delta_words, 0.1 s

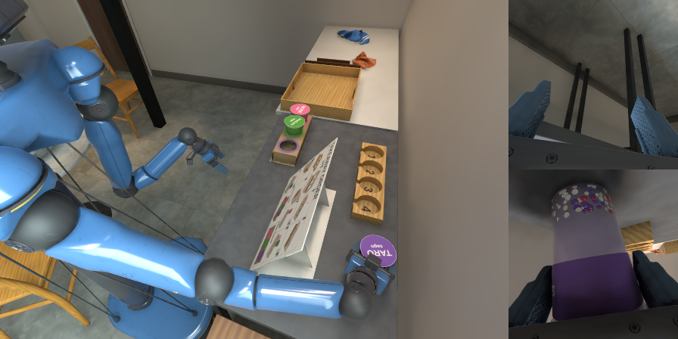R 306 710 315, 56 49 67, -77 0 64, 87. L -197 805 824, 51 85 13, -24 0 97, 94. Base. Camera 792, -4 72 69, 100 6 0

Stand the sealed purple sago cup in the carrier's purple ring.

R up 7 tipaway 0 close 2 B500500500
